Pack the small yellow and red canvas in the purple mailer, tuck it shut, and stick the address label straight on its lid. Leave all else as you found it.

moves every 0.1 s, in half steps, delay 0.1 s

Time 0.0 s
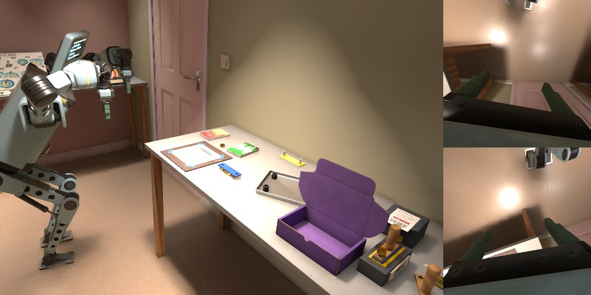C524 R365629606500600500456500590110e329585539 L355628725501600500456500590110e291594762

hold
R500494500 L500494500e506510503
R498480500e492476501 L498478500e516518504
R498462500e488458502 L498462500e520514502
R498452500500500498500e488450502 L498452500e519502496
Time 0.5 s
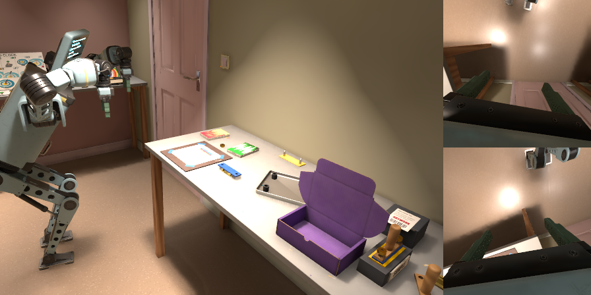C524 R365624606500600500456500590110e328580539 L355623725501600500456500590110e293596762

R500452500e492450503 L500452498e515492492
R502456500e494452503 L502458498e511488491
R502464500e496454503 L502466500e509486493
R502476500500500502500e500462502 L502478502e504484499
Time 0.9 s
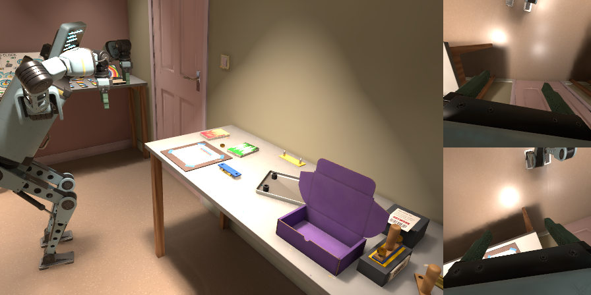C524 R365614606501600501456500590110e326570540 L355613724501600500456500590110e296593760

hold
L500502500
R500502500
hold
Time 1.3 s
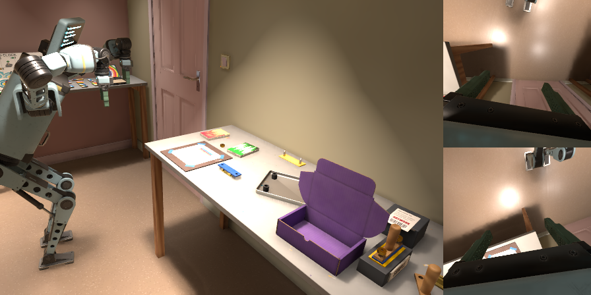C524 R365614606500600500456500590110e327567540 L355613725501600500456500590110e296593760

hold
hold
Re483478510
Re470464516
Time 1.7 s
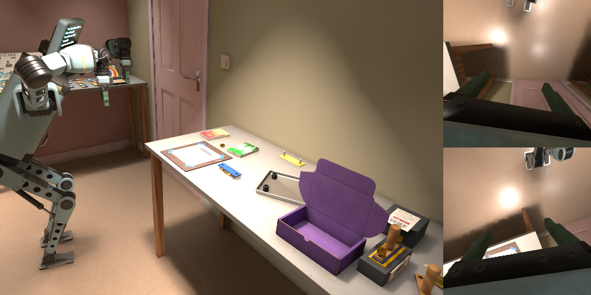C524 R365614606500600500456500590110e325566540 L355613725501600500456500590110e296592760

Re467460520
Re467462522 L500500500
R514504498499496492500 L500504518500496500500e491496509
R548516488496488469500 L494514562500486500500e462478531
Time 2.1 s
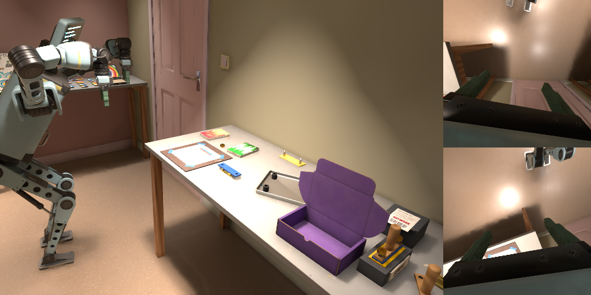C524 R366614606503600500455501589110e319559544 L355613726501600500455500590110e295592761

R577522483494480451500 L490520599500478500500e438466547
R583514484493474443500 L486524613500476500500e436470544
R580504488493470443500 L486524613500476500500e449488538
R573492493493466445500 L488524613500474500500
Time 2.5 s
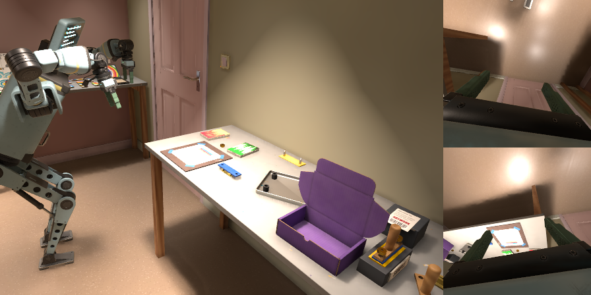C524 R383617603541591499445525579110e318563539 L353618749500600500441500581110e283587770

R567482498493464447500 L488524613500474500500
R560474505492464449500 L488526613500476500500
R551470510492462451500 L486526611502476500500
R542466517490460450500 L486524611502474500500
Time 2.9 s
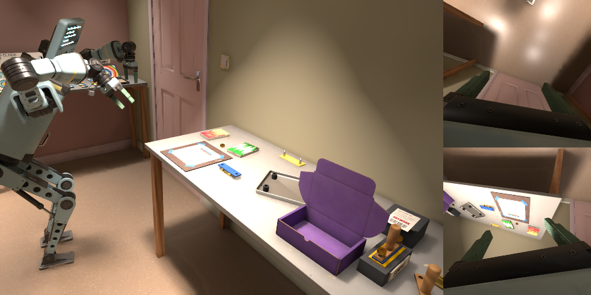C524 R396612603571570510440552561110e317571532 L350623773500600500427500568110e277592777

R531462522490460452500e498544469 L488524611500474500500
R523458527490460454500 L488526611500476500500
R514456530490460454500 L488522595502480500500
R506456535490458454500 L494512552
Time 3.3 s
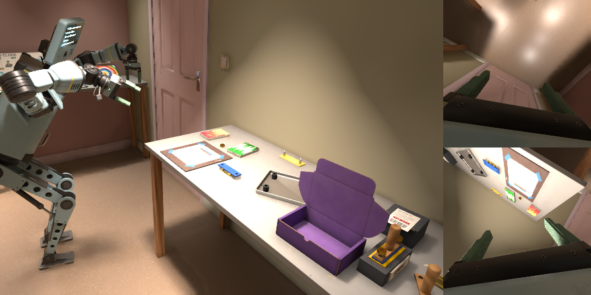C524 R401603609585544530448576538110e317582525 L348629797500600499416500554110e276595778

R498456536490458454500 L500502512502498500500
R489458537490460454500
R481460540488460454500
R475462541488460454500
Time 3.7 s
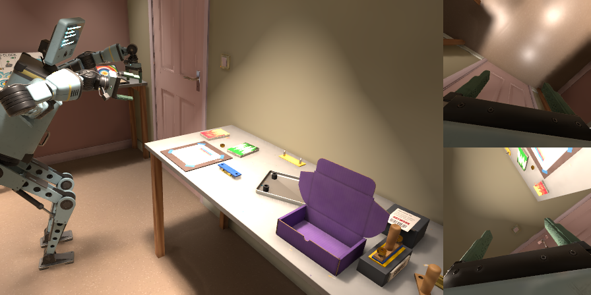C524 R399594617583518553469594516110e316592521 L348629798500600500415500553110e276595778

R467464540488460454500
R463468540488460454500
R459474537486460454500
R455480535486460454500
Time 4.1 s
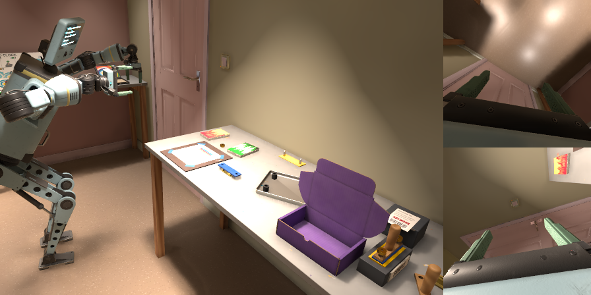C524 R391587626566498575501600501110e315596519 L348629798500600500415500553110e276595778

R453486534486462454500
R454490532486462454500
R454496530486462454500
R454504529484462454500
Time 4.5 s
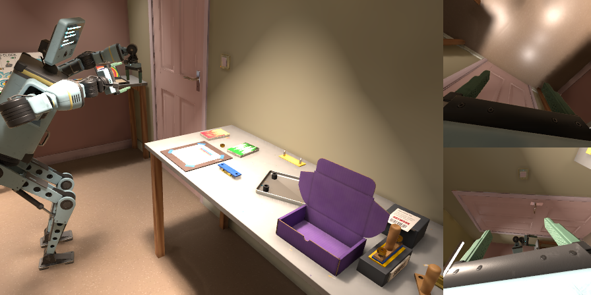C524 R381585633539489591537593495110e318601519 L348629798500600500415500553110e276595778

R456510527482464453500
R461518525482464453500
R465522526482464451500
R471528525480464453500 L500500500
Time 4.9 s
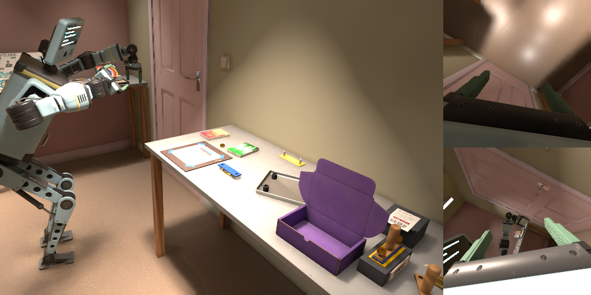C524 R372589639510494599568573498110e325605521 L348629798500600500415500553110e276595778

R477532521479466457500e565564524
R488530517482472464500e573592531
R496526514484478468500e567590541
R498528514484478470500
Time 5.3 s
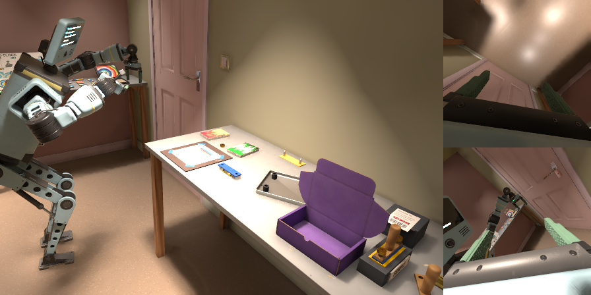C524 R369595643488509599586551506110e339621528 L348629798500600500415500553110e276595778

R504534519478474465500
R509540523471470458500
R517540524467468456500
R523534523465468457500
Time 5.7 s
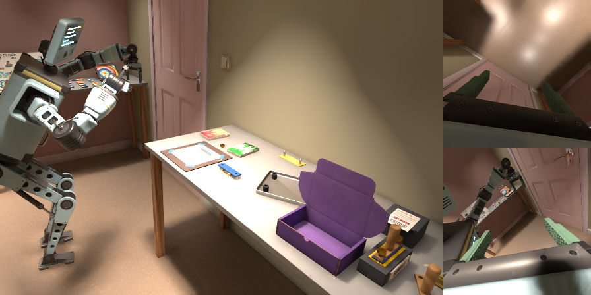C524 R371603648473533590595526518110e355630544 L348629798500600500415500553110e276595778

R530528522463470459500
R536518519461472461500
R540506517456474462500
R540494515454478464500
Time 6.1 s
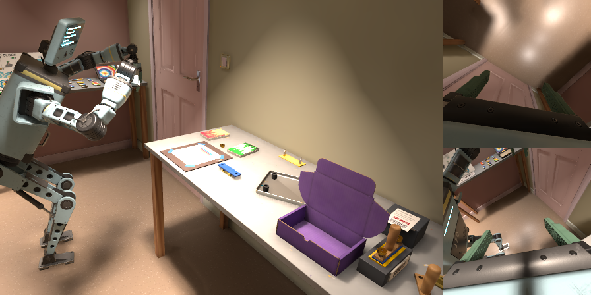C524 R379607652470566569594506535110e369623564 L348629798500600500415500553110e276595778

R539478511452480468500e528406584
R535468506453484472500e511392570 Le502498500
R520476502472492482500e501428536
R506494499491498493500e500478512
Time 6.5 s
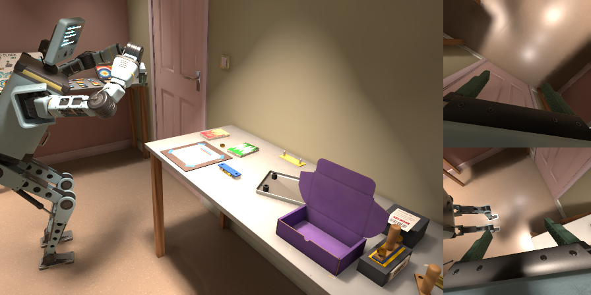C524 R385602654479588542589500545110e372605579 L347629798500600500415500553110e276595778

hold
hold
hold
hold
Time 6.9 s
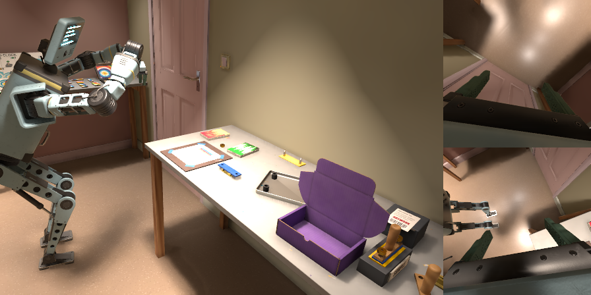C524 R386602654479588542589500545110e372605579 L348629798500600500415500553110e276595778

hold
L500498502
hold
L500500500
hold
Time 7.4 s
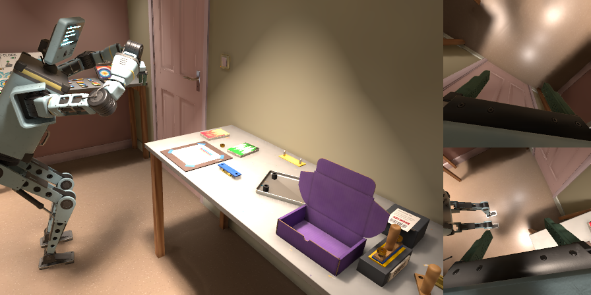C524 R386602654479588542589500545110e372605579 L348629798500600500415500553110e276595778

hold
B501499499
B503496497
R502500500 B507492495
B511488492
B515484489
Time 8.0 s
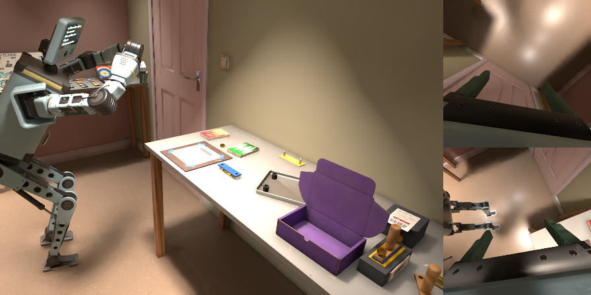C524 R388602651480588542590499544110e375605576 L352629796500600500416500554110e282595776

B517481486
B520478484
B523474482
B526471480
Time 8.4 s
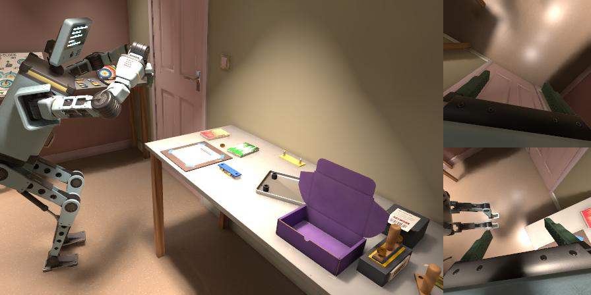C524 R399602641482588543592499540110e384605565 L369629787500600500418500557110e300595770

B528469478
B529467476
B531464474
B532463474
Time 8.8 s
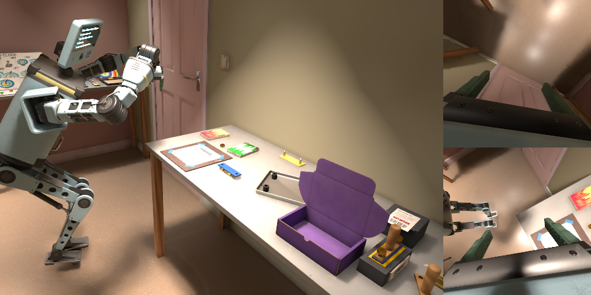C524 R416602623485588544594500533110e395605547 L396629771500600500422500563110e327595758

B534462473
B534461472
B534461472
B534461473
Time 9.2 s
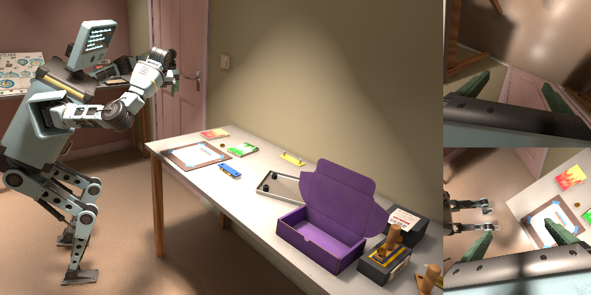C524 R435602600488588545597500525110e407605526 L427629749500600500428500569110e357595742

B534461473
B534462473
B532463474
B530465476
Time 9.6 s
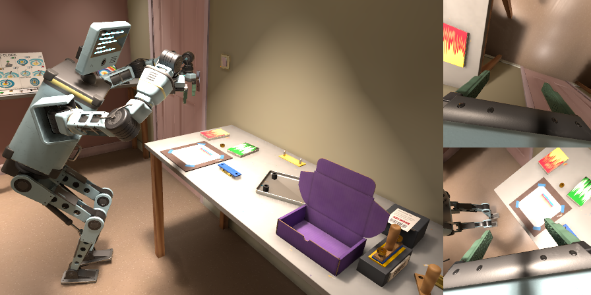C524 R451602575492588546599500517110e418605505 L456629724500600500434500575110e385595724

B529467477
B527470478
B525473480
B522476483
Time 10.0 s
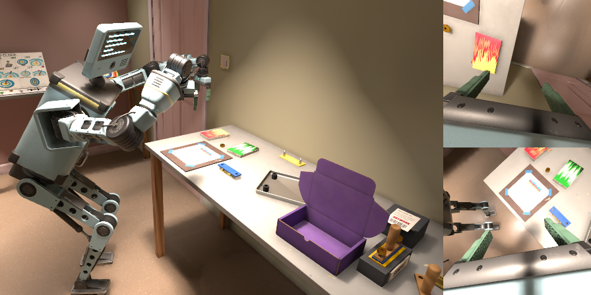C524 R463602554495588547599500510110e425605487 L478629702500600500439500579110e406595707

B519479485
B516482487
B513485489
B510489492
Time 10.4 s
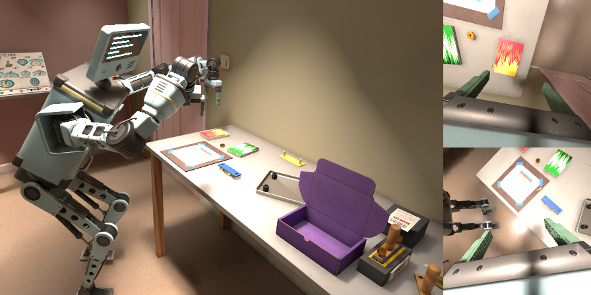C524 R470602540498588547600500506110e428605475 L492629688500600500443500582110e419595696

B506493495
hold
hold
hold
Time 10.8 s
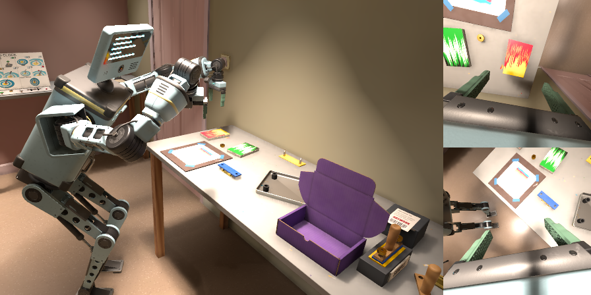C524 R472602536498588547600500505110e429605473 L495629683500600500444500583110e422595694

hold
hold
hold
hold
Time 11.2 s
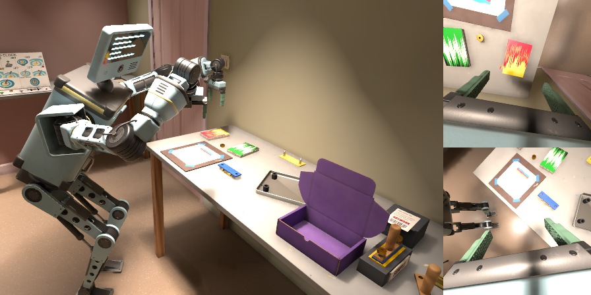C524 R472602536498588547600500505110e429605473 L495629684500600500444500583110e422595694

L500542500
L502586499
L504606499
L503602497500502500500
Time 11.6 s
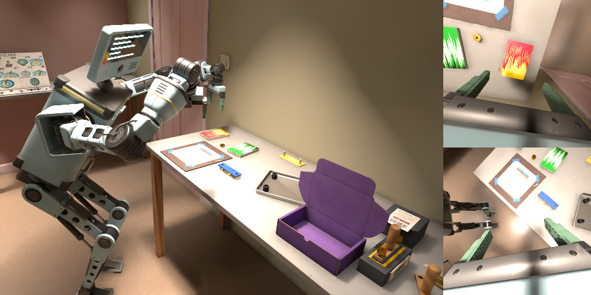C524 R471602536498588547600500505110e429605473 L495641683500600500444500583110e421602698

L501594498
L502582499
L502550499
hold
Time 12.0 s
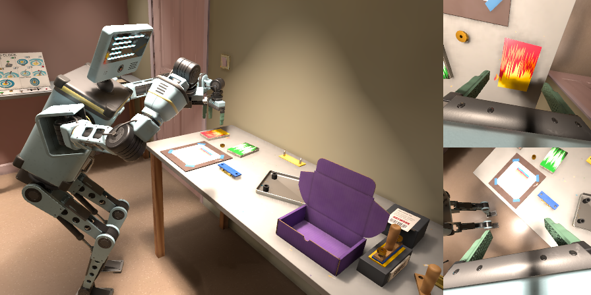C524 R471602536498588547600500505110e429605473 L496660683500600500444499583110e421609699

hold
hold
L500500500
hold
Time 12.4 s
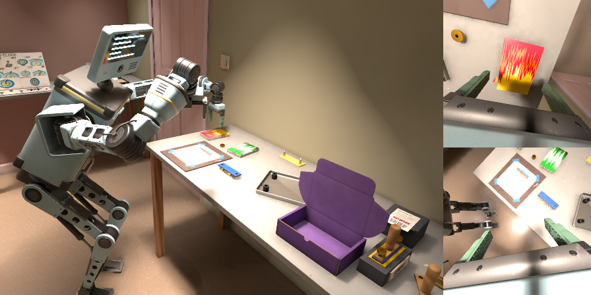C524 R471602536498588547600500505110e429605473 L496660683500600500444500583110e421609699

hold
L499526502
L499552502
L499558502
L500548500
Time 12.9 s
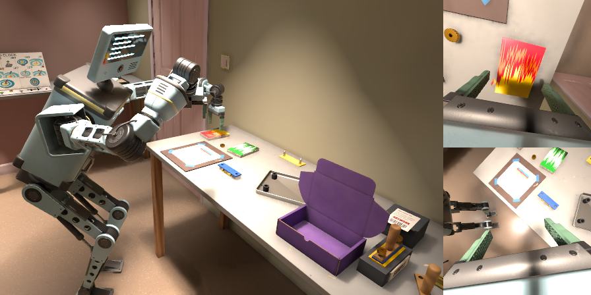C524 R471602536498588547600500505110e429605473 L496667683500600500444500583110e421613700

L500540500
L498534501
L500530500
L500528500
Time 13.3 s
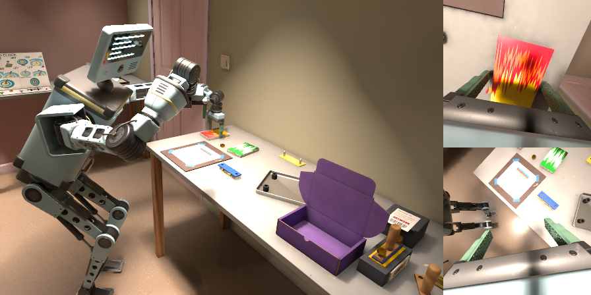C524 R471602536498588547600500505110e429605473 L496676683500600500444500583110e421617700

L500518500e498502501
Le500494500
hold
hold
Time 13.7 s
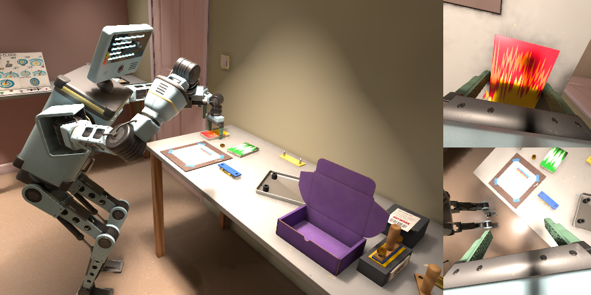C524 R471602536498588547600500505110e429605473 L496679683500600500444500583110e421617700

hold
hold
L500500500500500500495
hold
L500500500500500500495
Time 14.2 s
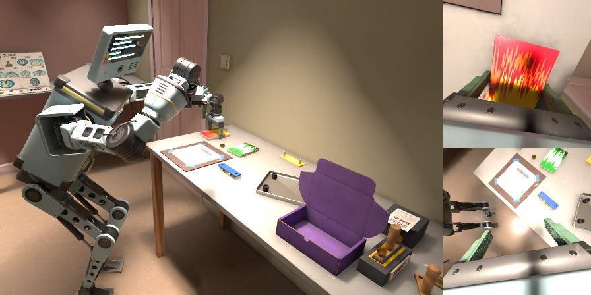C524 R471602536498588547600500505110e429605473 L496679683500600500444500583105e421617700

hold
L500500500500500500495
hold
hold
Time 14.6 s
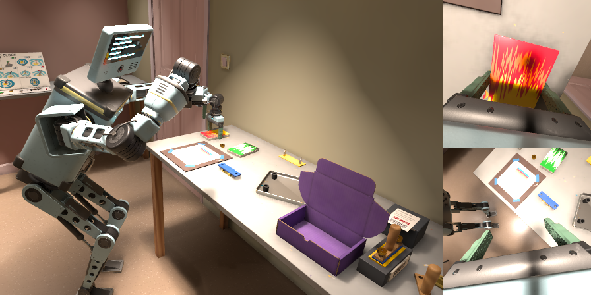C524 R471602536498588547600500505110e429605473 L496679683500600500444500583100e421617700

hold
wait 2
R501498498 L500484500
R505498494e494490495 L500464500
L500446500
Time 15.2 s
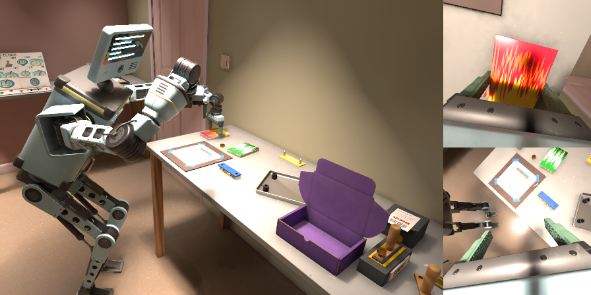C524 R472602535498588547600500505110e429604473 L496675683500600500444500583100e421615700

L500436500500498500500
L501424498
L500412494500494500500
L495402485500486500500
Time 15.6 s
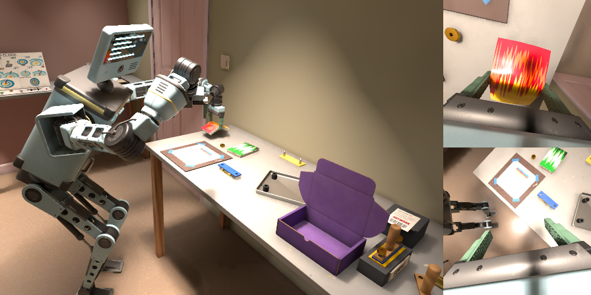C524 R472602535498588547600500505110e428604472 L496659683500600500442500582100e420609700

L492398473500476500500
L488398462500470500500
L486404454501466502500
L482420441501464502500e504456478
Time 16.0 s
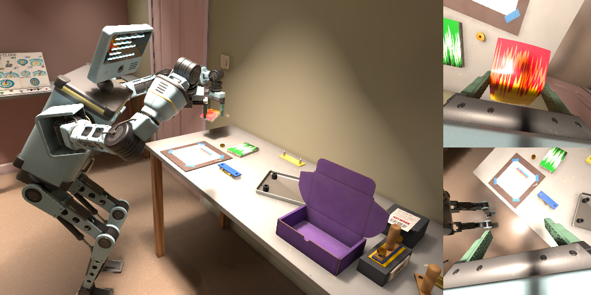C524 R472601535498588547600500505110e428604472 L493637675500600500426500568100e421599697

L480438427500462500500e501462481
L474458412500462500500e504472480
R500500500 L470472400500460500500e508478477
L468478395500458500500e512480471
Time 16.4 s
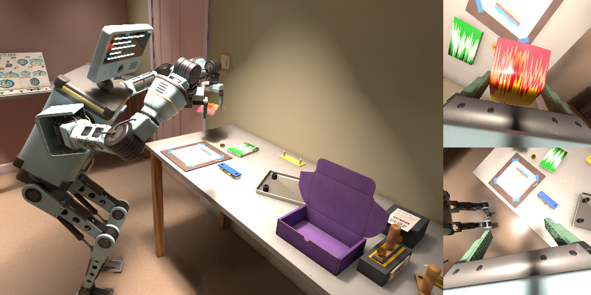C524 R472602535498588547600500505110e428604472 L487627657500600501410500543100e422592692

L468480393498458501500e510480470
L465484391498460501500
L468482393500460500500
L468480393500458500500
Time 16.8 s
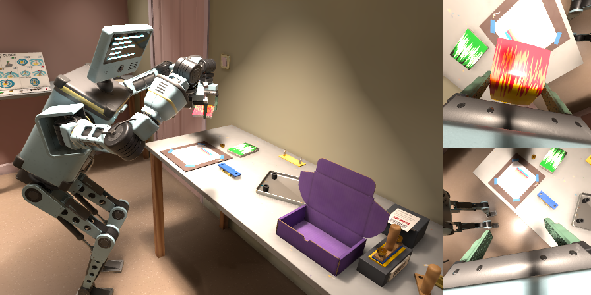C524 R472601535498588547600500505110e428604472 L480623633500600501401500514100e425587684

L470482398498462501500
L479490437500476500500
hold
L501500502
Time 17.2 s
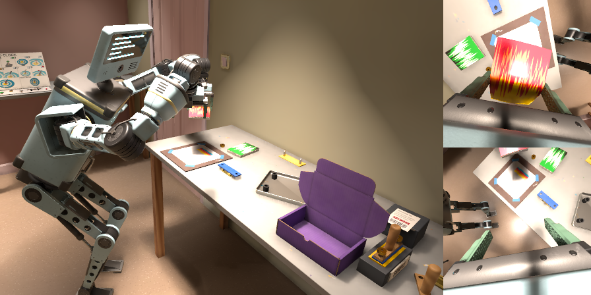C524 R472601535498588547600500505110e428604472 L475621619500600501400500495100e427585676

hold
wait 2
L500500500
B500499501
B500497501
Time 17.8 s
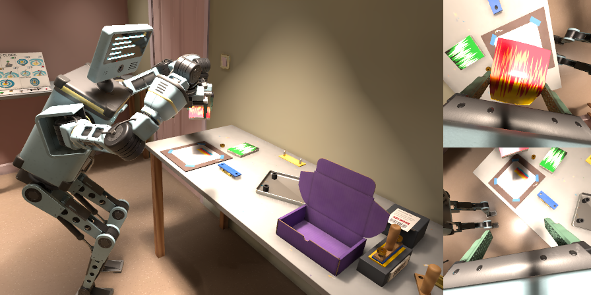C524 R472601535498588547600500505110e428604472 L476621619500600500400500495100e427585676

B501495501
B501494502
B501493503
B502491503
